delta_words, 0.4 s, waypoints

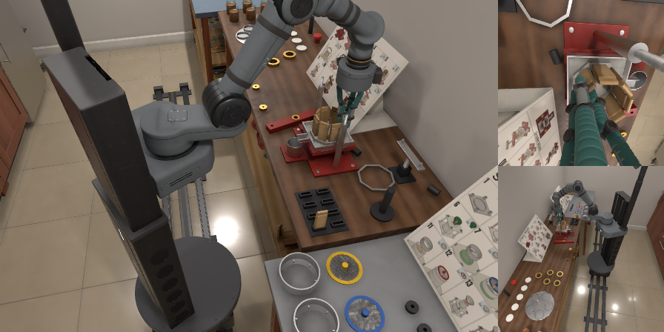R 289 712 879, 0 100 0, -54 0 -84, 14. Base. Camera 1648, -1 72 69, 100 1 0

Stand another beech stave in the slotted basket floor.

R left 1 down 3 tipaway 0 open 15 B500500500
